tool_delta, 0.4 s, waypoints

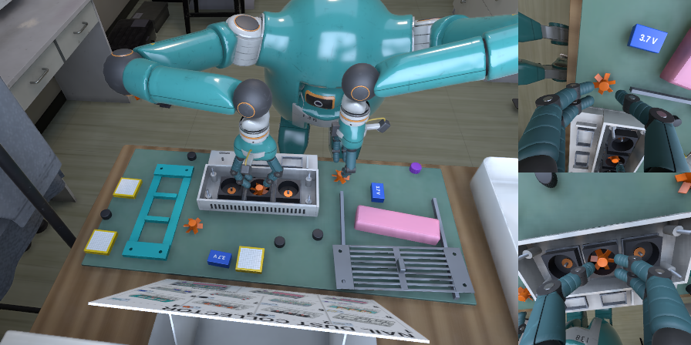R -26 654 536, 0 100 0, -98 0 19, 27, tips 0 -23 146, 12 21 147, -12 22 147. L 179 659 584, 0 100 0, 4 0 -100, 30, tips 0 24 145, 12 -23 146, -12 -23 146. Base. Camera 1519, -3 76 65, 100 3 0

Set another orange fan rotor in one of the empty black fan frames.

R602611485500499510503t500499500i500502500m500502500 L500500500500500500501t500500500i500500500m500500500 B500500500
